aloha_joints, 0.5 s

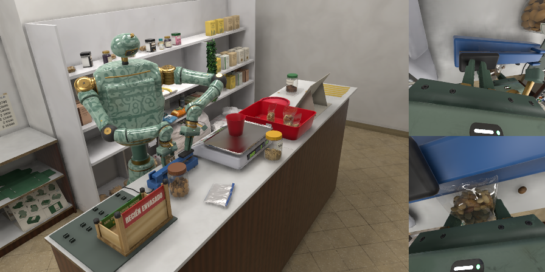R joints 49 -8 -72 72 82 -118 81, 377 93 31, 1 0 -100, 49 -87 0, 55. L joints 82 59 -102 117 93 -64 103, 403 204 115, 17 -29 -94, 38 -86 33, 11. Torso joints 529. Base. Camera 1874 -260 942, -84 32 -44, 38 92 -5
[1.432, 1.024, -1.784, 2.050, 1.629, -1.125, 1.799, 0.10, 0.859, -0.140, -1.255, 1.251, 1.432, -2.051, 1.408, 0.50, 0.529, 0.000, 0.000, 0.000]

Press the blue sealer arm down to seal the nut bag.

[1.500, 1.026, -1.765, 2.079, 1.718, -1.199, 1.833, 0.12, 0.860, -0.140, -1.255, 1.251, 1.434, -2.052, 1.409, 0.50, 0.529, 0.000, 0.000, 0.000]
